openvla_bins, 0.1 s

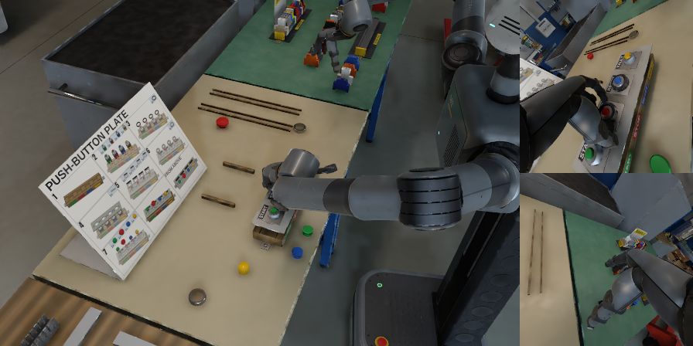R 215 -367 1557, 0 71 71, -45 -63 63, 96, tips 17 -13 122, 29 106 123, 6 107 125, -18 107 121. L 56 56 1254, 0 71 70, 43 63 -64, 25, tips 17 -17 108, 27 -75 109, 6 -43 74, -13 -41 66. Base. Camera 991, 0 -71 -71

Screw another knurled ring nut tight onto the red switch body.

128 128 128 128 128 128 255 128 128 128 128 128 128 128 128 128 128 128 128 128 128 128 128 131 130 57 128 129 128 128 128 128 128 128 128 128 128 128 128 128 128
